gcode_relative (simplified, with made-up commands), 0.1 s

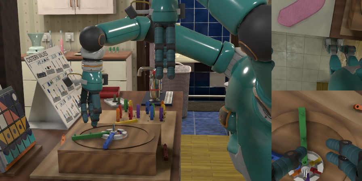R 553 18 128, 5 -4 -100, 44 -89 6, 28, tips 0 -24 145, 12 22 146, -12 21 146. L 344 297 324, 0 0 -100, 0 -100 0, 126, tips 0 75 145, 12 -74 147, -12 -74 147. Base. Camera 353 1223 466, 6 -98 -20, -100 -6 -2

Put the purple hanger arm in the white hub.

T1 G91 G1 X4.4 Y-25.4 Z0.6 A-0.3 B0.1 C2.2 S36.0
